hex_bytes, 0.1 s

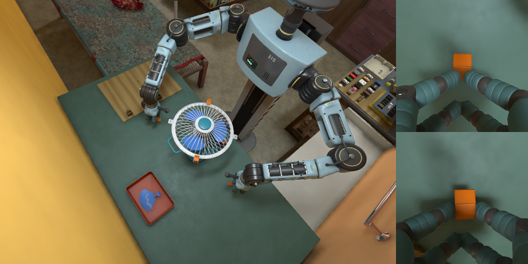R -135 931 527, 0 100 0, -26 0 -97, 12, tips 19 -11 129, 19 17 131, -19 3 130, -19 -6 130. L 296 920 175, 0 100 0, 24 0 97, 2, tips 18 9 129, 19 -9 130, -19 -6 130, -19 4 130. Base. Camera 971, 10 89 43, 99 -11 0

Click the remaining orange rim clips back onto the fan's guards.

800800800800800800FFF800800800800800800800800800800800800800800800800800800FFF8007F27F980080C7F480080D7F38007F27F2800800800
